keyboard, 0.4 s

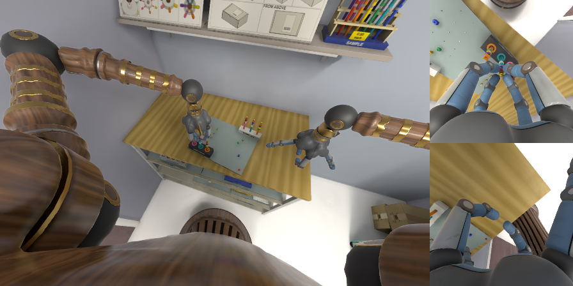R 402 627 317, 0 100 0, -40 0 -92, 18, tips 0 -19 163, 146 0 157, 0 19 163, -146 0 158. L -84 619 438, 0 100 0, -48 0 -88, 17, tips 0 18 179, 18 0 179, 0 -18 179, -18 0 179. Base. Camera 1617, 0 84 54, 100 0 0

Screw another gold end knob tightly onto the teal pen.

L> q41
